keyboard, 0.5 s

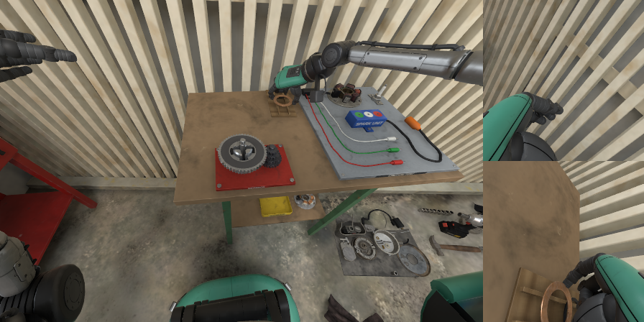R 156 339 532, 15 91 40, -94 0 35, 41, tips 15 8 125, 15 85 126, 7 43 65, -10 41 59, -22 41 53. L -317 121 316, 46 34 82, 87 -2 -49, 96, tips 15 12 123, 21 -106 124, 4 -106 125, -13 -107 122, -28 -104 102. Base. Camera 1200, 2 80 60, 100 -3 0

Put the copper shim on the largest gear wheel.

R> r10 s1 e1 x14 middle 0 1 0 little 0 1 -1
